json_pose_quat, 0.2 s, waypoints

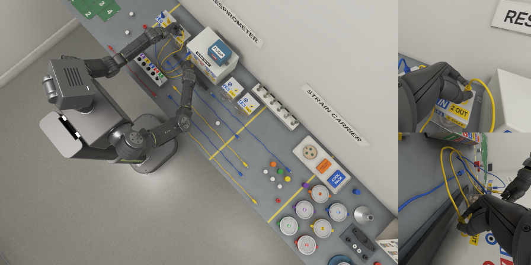R 590 47 53, 61 1 -79, -5 100 -2, 3, tips 13 29 104, 13 52 105, 5 37 56, -8 36 49, -18 34 45. L 668 208 156, 52 -59 -61, -76 -65 -2, 4, tips 13 -27 104, 14 -51 105, 6 -37 56, -9 -35 50, -19 -34 45. Base. Camera 228 -447 1428, 9 10 -99, 75 -66 0
{"right": {"position": [0.590, 0.047, 0.053], "rotation": [0.324, -0.028, 0.946, -0.002], "gripper": 0.003, "thumb": [0.013, 0.029, 0.104], "index": [0.013, 0.052, 0.105], "middle": [0.005, 0.037, 0.056], "ring": [-0.008, 0.036, 0.049], "little": [-0.018, 0.034, 0.045]}, "left": {"position": [0.668, 0.208, 0.156], "rotation": [0.174, 0.814, -0.381, 0.403], "gripper": 0.004, "thumb": [0.013, -0.027, 0.104], "index": [0.014, -0.051, 0.105], "middle": [0.006, -0.037, 0.056], "ring": [-0.009, -0.035, 0.050], "little": [-0.019, -0.034, 0.045]}, "base": [0.000, 0.000, 0.000]}

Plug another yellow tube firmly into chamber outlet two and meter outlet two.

{"right": {"position": [0.596, 0.047, 0.053], "rotation": [0.317, -0.028, 0.948, -0.002], "gripper": 0.000, "thumb": [0.013, 0.034, 0.103], "index": [0.013, 0.047, 0.104], "ring": [-0.009, 0.035, 0.049]}, "left": {"position": [0.669, 0.210, 0.150], "rotation": [0.182, 0.821, -0.377, 0.388], "gripper": 0.000, "thumb": [0.014, -0.033, 0.103], "index": [0.014, -0.046, 0.104], "middle": [0.006, -0.037, 0.055], "ring": [-0.009, -0.035, 0.049], "little": [-0.017, -0.034, 0.045]}}
